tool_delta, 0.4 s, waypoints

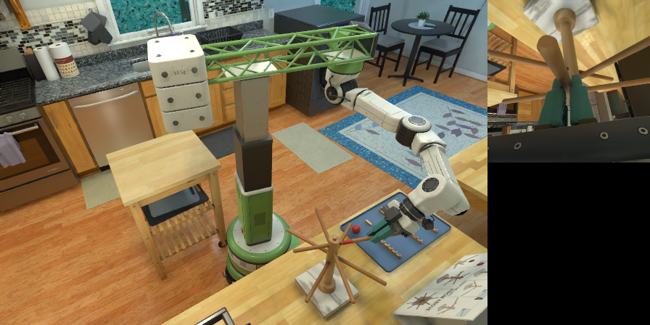R 366 765 555, -63 77 -8, 13 0 -99, 11. Base. Camera 1053, -3 63 78, 100 5 0

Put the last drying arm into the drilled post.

R476501522500500500489
